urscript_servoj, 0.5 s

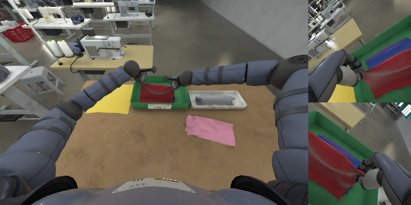R joints 98 32 -122 94 49 -46 88, 634 -130 118, 6 7 -100, 100 0 6, 0, tips 16 43 122, 21 56 125, 4 53 124, -12 50 122, -27 52 109. L joints 61 23 -61 89 32 -78 56, 650 74 159, 5 -7 -100, -100 0 -5, 0, tips 15 -45 122, 21 -58 125, 4 -56 123, -12 -55 122, -28 -57 109. Torso joints 717. Base. Head 0 52. Camera 126 0 621, 61 0 -79, 0 -100 0
servoj([1.7154, 0.5527, -2.1293, 1.6370, 0.8628, -0.7992, 1.5444]) # right
rq_move(255) # right
set_thumb([0.016, 0.043, 0.122]) # right
set_index([0.021, 0.056, 0.125]) # right
set_middle([0.004, 0.053, 0.124]) # right
set_ring([-0.012, 0.050, 0.122]) # right
set_little([-0.027, 0.052, 0.109]) # right
servoj([1.0724, 0.4049, -1.0609, 1.5467, 0.5588, -1.3662, 0.9688]) # left
rq_move(255) # left
set_thumb([0.015, -0.045, 0.122]) # left
set_index([0.021, -0.058, 0.125]) # left
set_middle([0.004, -0.056, 0.123]) # left
set_ring([-0.012, -0.055, 0.122]) # left
set_little([-0.028, -0.057, 0.109]) # left
set_torso([0.717])
set_base([0.000, 0.000, 0.0000])
set_head([-0.0017, 0.9087])

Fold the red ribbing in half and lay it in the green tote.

servoj([1.7023, 0.5434, -2.1264, 1.6121, 0.8638, -0.7893, 1.5357]) # right
set_thumb([0.017, 0.055, 0.117]) # right
set_index([0.020, 0.046, 0.121]) # right
set_middle([0.004, 0.050, 0.123]) # right
servoj([1.0700, 0.3954, -1.0629, 1.5151, 0.5541, -1.3440, 0.9592]) # left
set_thumb([0.017, -0.056, 0.117]) # left
set_index([0.020, -0.050, 0.122]) # left
set_middle([0.004, -0.055, 0.123]) # left
set_base([0.000, 0.000, -0.0001])
